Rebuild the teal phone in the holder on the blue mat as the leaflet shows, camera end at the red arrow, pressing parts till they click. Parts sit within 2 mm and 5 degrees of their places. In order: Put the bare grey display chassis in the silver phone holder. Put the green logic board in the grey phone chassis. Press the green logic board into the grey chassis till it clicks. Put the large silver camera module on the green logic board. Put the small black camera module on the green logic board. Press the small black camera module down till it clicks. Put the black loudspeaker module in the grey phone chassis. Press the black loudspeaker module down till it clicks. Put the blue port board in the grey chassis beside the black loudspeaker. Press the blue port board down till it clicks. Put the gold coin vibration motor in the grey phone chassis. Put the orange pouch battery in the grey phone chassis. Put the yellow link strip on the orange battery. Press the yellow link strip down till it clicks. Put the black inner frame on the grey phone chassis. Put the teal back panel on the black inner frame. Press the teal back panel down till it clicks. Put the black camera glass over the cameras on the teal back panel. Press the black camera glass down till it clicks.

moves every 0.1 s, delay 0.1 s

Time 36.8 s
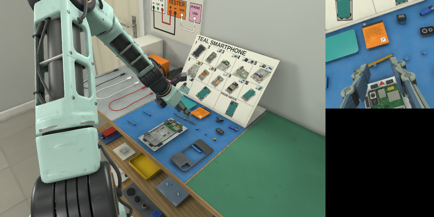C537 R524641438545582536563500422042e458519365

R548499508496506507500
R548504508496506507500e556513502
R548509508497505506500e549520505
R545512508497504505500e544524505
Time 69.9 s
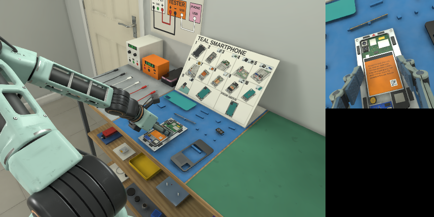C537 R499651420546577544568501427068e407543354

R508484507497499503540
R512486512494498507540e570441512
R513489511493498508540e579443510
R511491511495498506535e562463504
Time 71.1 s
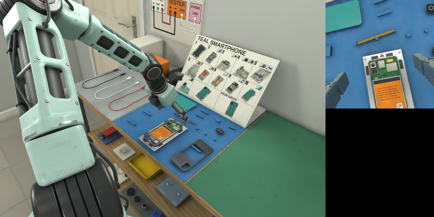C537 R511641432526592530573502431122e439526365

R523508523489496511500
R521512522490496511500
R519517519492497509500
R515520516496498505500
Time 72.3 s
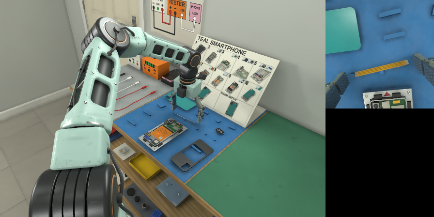C537 R526654447504599510577503436122e466550384

R500507500500500500496
R500507500
R500505500
hold
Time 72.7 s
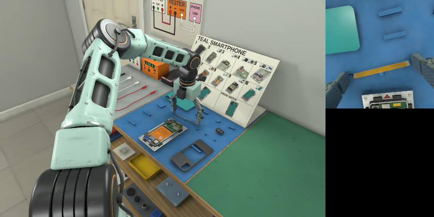C537 R526656447504599510577503436118e466551384

hold
R500500500500500500488
hold
hold
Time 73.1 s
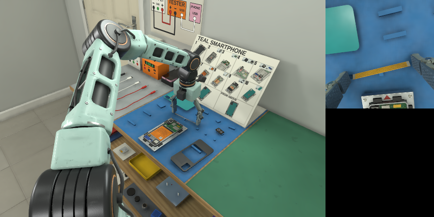C537 R526656447504599510577503436112e466552384

hold
hold
R500501500500500500496
hold
hold
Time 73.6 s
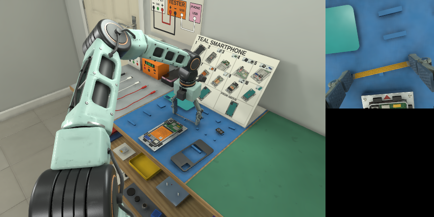C537 R526656447504599510577504436109e466551384

R499492499
R497484497500499499500
R492480493502495498500
R489481490503491497500
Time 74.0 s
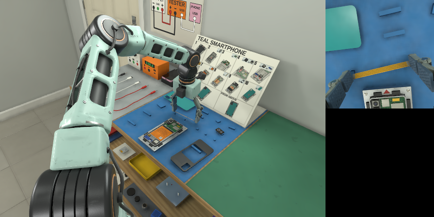C537 R525652446505599511578503438109e465549383

R488486490505487496500
R490491491506485496500
R492494492506485497500
R491495492506485497500
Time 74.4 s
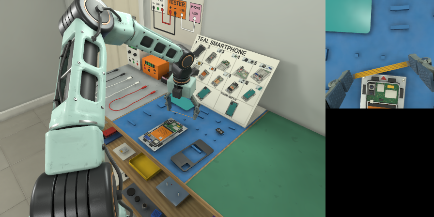C537 R520646442507598521589503455109e459537377

R491496492506485497500
R491496491507485498500
R491496490507484499500
R491497490507484499500
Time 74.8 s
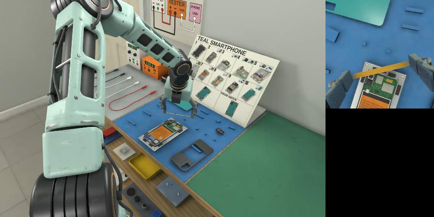C537 R516645438505594532597503477109e461526370

R491498491507484499500
R490498490507484500500
R491498489508484501500
R491499490508484501500
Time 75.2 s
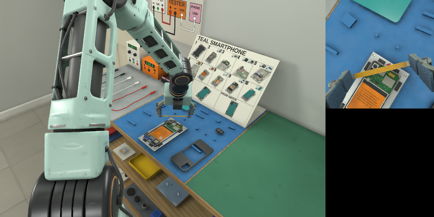C537 R512644434497590543600502502109e470517363

R491500490507484501500
R491500491507484502500e516498497
R492500490508484503500e516501499
R493501490507484503500
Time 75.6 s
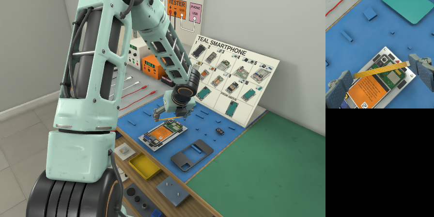C537 R508643430484585551597503526109e479514360

R493502491507484503500
R492502491507484503500
R493502491507485504500
R494503491507485504500
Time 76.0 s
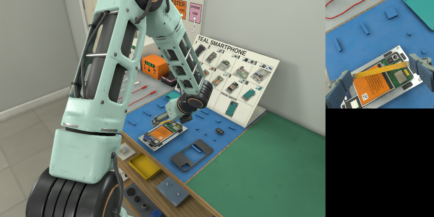C537 R505644425468578554588502548109e486516360

R494504492507484505500
R493506492506485505500
R491510490504489504500
R489514489502493502500
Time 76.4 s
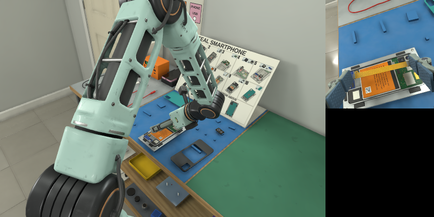C537 R502646422451570552574502567109e495522363

R492515492501497501500
R496513496
R499507498
hold
